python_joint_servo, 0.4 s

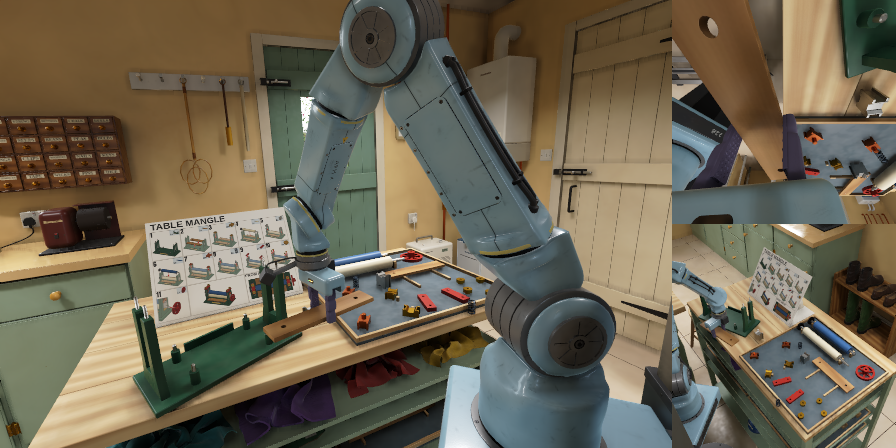R joints -25 24 -41 127 15 43 75, 438 -54 993, 0 -1 -100, 87 -50 0, 47. Torso joints 552. Base. Camera 144 460 1291, 41 -89 -21, -91 -41 -6
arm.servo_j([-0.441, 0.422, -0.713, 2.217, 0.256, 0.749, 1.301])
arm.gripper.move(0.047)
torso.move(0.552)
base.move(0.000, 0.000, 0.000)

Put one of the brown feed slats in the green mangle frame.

arm.servo_j([-0.428, 0.576, -0.639, 1.889, 0.208, 0.959, 1.286])
arm.gripper.move(0.037)
